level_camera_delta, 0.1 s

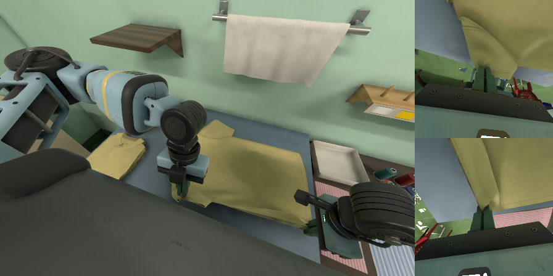R 281 457 38, -1 100 -4, 34 4 94, 3. L -67 384 121, -11 93 -34, 96 2 -27, 3. Base. Head 20 52. Camera 517, 0 78 62, 100 0 0

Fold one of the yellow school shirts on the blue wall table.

R502499506492500503497 L504501512493502502499 B500500500 E500500
